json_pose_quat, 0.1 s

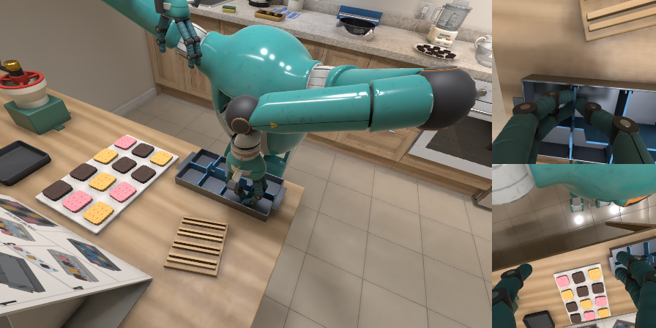R 248 -152 249, 0 0 -100, 13 99 0, 110, tips 0 -64 146, 12 63 147, -12 63 147. L 406 178 32, -6 8 -100, 11 -99 -8, 0, tips 0 9 145, 12 -8 146, -12 -8 146. Base. Camera 758 337 510, -65 -31 -69, -50 86 8
{"right": {"position": [0.248, -0.152, 0.249], "rotation": [0.000, -0.064, -0.998, 0.000], "gripper": 0.110, "thumb": [0.000, -0.064, 0.146], "index": [0.012, 0.063, 0.147], "middle": [-0.012, 0.063, 0.147]}, "left": {"position": [0.406, 0.178, 0.032], "rotation": [0.039, -0.997, -0.056, 0.027], "gripper": 0.000, "thumb": [0.000, 0.009, 0.145], "index": [0.012, -0.008, 0.146], "middle": [-0.012, -0.008, 0.146]}, "base": [0.000, 0.000, 0.000]}

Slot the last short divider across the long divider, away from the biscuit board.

{"right": {"position": [0.287, -0.143, 0.222], "rotation": [0.000, -0.168, -0.986, -0.001], "gripper": 0.094, "thumb": [0.000, -0.057, 0.146], "index": [0.012, 0.052, 0.147], "middle": [-0.012, 0.052, 0.147]}, "left": {"position": [0.405, 0.179, 0.038], "rotation": [0.039, -0.997, -0.056, 0.028], "gripper": 0.005, "thumb": [0.000, 0.012, 0.145], "index": [0.012, -0.011, 0.146], "middle": [-0.012, -0.011, 0.146]}}
